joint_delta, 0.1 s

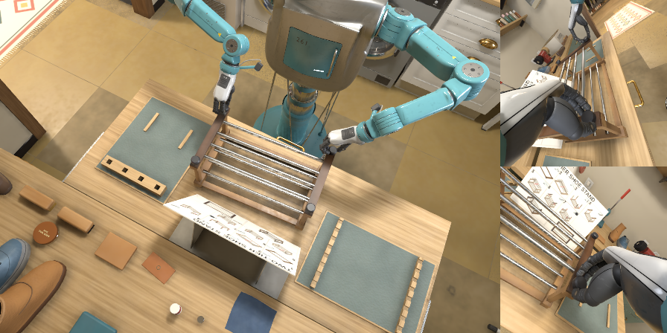R joints 113 51 -110 127 57 -74 88, 473 -200 204, 1 1 -100, 99 -10 1, 23, tips 14 29 124, 24 66 125, 7 67 125. L joints 113 57 -111 105 114 -47 -28, 478 201 207, 0 0 -100, -41 91 0, 24, tips 16 -27 124, 24 -66 126, 6 -67 125. Torso joints 345. Base. Camera 1139 114 1271, -41 -12 -90, -39 92 5

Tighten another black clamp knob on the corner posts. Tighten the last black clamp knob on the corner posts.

R491399513456549327750485t502511497i499496499m499495498 L393446629367616319181485t500491498i499506498m500502499 B500500500
